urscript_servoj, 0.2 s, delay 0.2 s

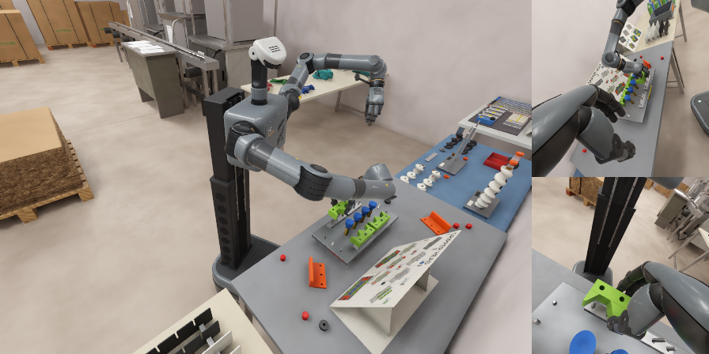R joints 82 35 -93 72 -58 86 75, 458 -27 158, 3 -21 -98, -90 42 -12, 38, tips 17 20 123, 26 75 125, 6 75 124, -14 42 56. L joints 43 117 -31 106 149 -76 -59, 451 378 410, 0 0 -100, -34 94 0, 47, tips 17 -15 124, 26 -78 124, 6 -78 125, -13 -40 66. Torso joints 732. Base. Camera 483 -861 898, -33 72 -61, 90 43 2
servoj([1.4319, 0.6189, -1.6203, 1.2642, -1.0057, 1.4987, 1.3047]) # right
rq_move(154) # right
set_thumb([0.017, 0.020, 0.123]) # right
set_index([0.026, 0.075, 0.125]) # right
set_middle([0.006, 0.075, 0.124]) # right
set_ring([-0.014, 0.042, 0.056]) # right
servoj([0.7581, 2.0355, -0.5478, 1.8458, 2.5925, -1.3278, -1.0329]) # left
rq_move(131) # left
set_thumb([0.017, -0.015, 0.124]) # left
set_index([0.026, -0.078, 0.124]) # left
set_middle([0.006, -0.078, 0.125]) # left
set_ring([-0.013, -0.040, 0.066]) # left
set_torso([0.732])
set_base([0.000, 0.000, 0.0000])

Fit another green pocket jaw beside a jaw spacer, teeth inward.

servoj([1.4186, 0.6008, -1.6237, 1.2167, -1.0045, 1.5026, 1.2695]) # right
rq_move(193) # right
set_thumb([0.021, 0.051, 0.114]) # right
set_index([0.025, 0.058, 0.121]) # right
set_middle([0.006, 0.059, 0.119]) # right
set_ring([-0.013, 0.042, 0.056]) # right
set_middle([0.006, -0.078, 0.124]) # left
set_ring([-0.013, -0.040, 0.067]) # left
set_base([0.000, 0.000, 0.0004])
